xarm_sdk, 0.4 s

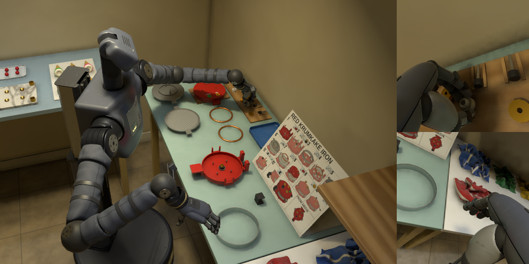R 450 -400 213, 0 0 -100, 99 17 0, 96, tips 15 -12 123, 21 106 124, 4 106 125, -13 107 122, -28 104 102. L 547 534 31, -1 0 -100, -61 -79 0, 15, tips 15 -32 124, 24 -62 125, 5 -63 125, -10 -41 58, -21 -40 53. Base. Camera 559 -1181 1295, -11 74 -66, 98 18 4
right.set_servo_cartesian([450.4, -399.6, 213.1, 180.0, 0.1, 99.8])
right.set_gripper_position(850)
right.move_thumb(15.0, -12.1, 123.0)
right.move_index(21.1, 105.7, 124.2)
right.move_middle(4.0, 106.4, 125.3)
right.move_ring(-12.5, 106.7, 121.6)
right.move_little(-28.2, 104.4, 102.2)
left.set_servo_cartesian([546.7, 533.7, 31.2, 180.0, 0.5, -37.4])
left.set_gripper_position(135)
left.move_thumb(15.2, -32.0, 124.1)
left.move_index(23.8, -61.8, 125.3)
left.move_middle(5.4, -62.6, 124.8)
left.move_ring(-9.8, -41.3, 58.1)
left.move_little(-21.3, -40.0, 52.8)
base.move(0.0, 0.0, 0.0)

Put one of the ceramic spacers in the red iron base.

right.set_servo_cartesian([450.2, -399.9, 213.2, 180.0, 0.1, 99.8])
right.move_thumb(14.9, -12.0, 123.1)
right.move_index(21.1, 105.6, 124.3)
right.move_ring(-12.6, 106.7, 121.6)
right.move_little(-28.2, 104.3, 102.2)
left.set_servo_cartesian([540.0, 469.3, 51.2, 180.1, 0.4, -38.4])
left.set_gripper_position(0)
left.move_thumb(17.3, -52.1, 117.4)
left.move_index(21.8, -50.3, 121.3)
left.move_middle(5.4, -53.4, 120.7)
left.move_ring(-9.9, -41.7, 56.6)
left.move_little(-21.3, -41.0, 51.2)
